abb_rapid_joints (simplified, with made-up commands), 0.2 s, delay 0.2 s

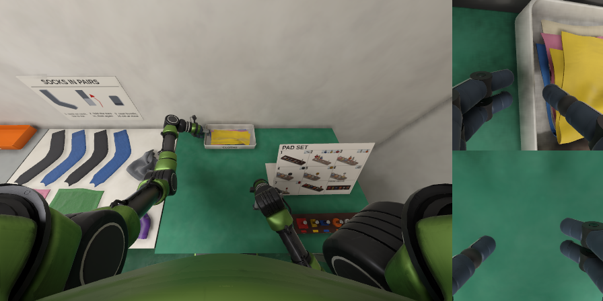R joints -30 -34 143 -21 -74 -149, 291 -144 878, 0 0 -100, -100 4 0, 60, tips 0 -39 145, 12 38 147, -12 38 147. L joints 7 30 59 64 -87 68, 700 139 840, 32 -37 -87, -13 -93 35, 27, tips 0 23 145, 12 -21 146, -12 -21 146. Torso joints 618. Base. Head 0 58. Camera 102 0 1610, 53 0 -85, 0 -100 0
T_ROB_R: MoveAbsJ [-29.8,-33.7,142.5,-20.7,-74.3,-148.6], v10, fine, tool0;
T_ROB_R: g_MoveTo 59.9;
T_ROB_R: Set_thumb [0.0,-39.0,145.5];
T_ROB_R: Set_index [11.5,37.9,146.8];
T_ROB_R: Set_middle [-11.5,38.0,146.9];
T_ROB_L: MoveAbsJ [6.9,29.8,59.4,63.8,-86.6,68.1], v10, fine, tool0;
T_ROB_L: g_MoveTo 26.6;
T_ROB_L: Set_thumb [0.0,22.7,145.2];
T_ROB_L: Set_index [11.5,-21.0,146.1];
T_ROB_L: Set_middle [-11.5,-21.0,146.3];
Set_torso [618.3];
Set_base [0.0,0.0,0.0];
Set_head [0.0,58.0];

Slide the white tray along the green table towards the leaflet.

T_ROB_R: g_MoveTo 60.0;
T_ROB_R: Set_middle [-11.5,37.6,147.0];
T_ROB_L: MoveAbsJ [6.9,30.1,57.9,63.8,-86.0,67.0], v30, fine, tool0;
T_ROB_L: g_MoveTo 25.0;
T_ROB_L: Set_thumb [0.0,20.8,145.2];
T_ROB_L: Set_index [11.5,-19.5,146.1];
T_ROB_L: Set_middle [-11.5,-19.6,146.2];
Set_base [-0.1,0.0,0.0];
